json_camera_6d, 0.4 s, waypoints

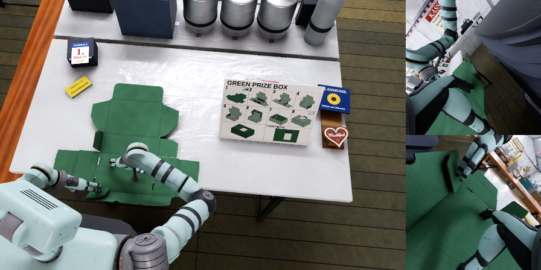R -302 141 1385, 14 43 89, -95 -18 24, 81, tips 13 -31 89, 18 110 90, 3 111 90. L -447 215 1315, 9 40 91, -100 6 7, 81, tips 13 9 104, 17 -87 105, 3 -88 105. Base. Camera 2111, 2 -40 -91
{"right": {"position": [-0.302, 0.141, 1.385], "rotation": [-0.264, 0.884, -0.385, -0.954, -0.180, 0.241], "gripper": 0.081, "thumb": [0.013, -0.031, 0.089], "index": [0.018, 0.110, 0.090], "middle": [0.003, 0.111, 0.090]}, "left": {"position": [-0.447, 0.215, 1.315], "rotation": [0.022, 0.915, -0.404, -0.996, 0.056, 0.072], "gripper": 0.081, "thumb": [0.013, 0.009, 0.104], "index": [0.017, -0.087, 0.105], "middle": [0.003, -0.088, 0.105]}, "base": [0.000, 0.000, 0.000]}

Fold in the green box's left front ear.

{"right": {"position": [-0.300, 0.146, 1.394], "rotation": [-0.260, 0.883, -0.392, -0.946, -0.151, 0.288], "gripper": 0.081, "thumb": [0.013, -0.031, 0.089], "index": [0.018, 0.110, 0.089], "middle": [0.005, 0.101, 0.097]}, "left": {"position": [-0.507, 0.170, 1.319], "rotation": [0.138, 0.908, -0.396, -0.982, 0.176, 0.062], "gripper": 0.081, "thumb": [0.013, 0.009, 0.104], "index": [0.018, -0.088, 0.105], "middle": [0.003, -0.088, 0.105]}, "base": [0.000, 0.000, 0.000]}
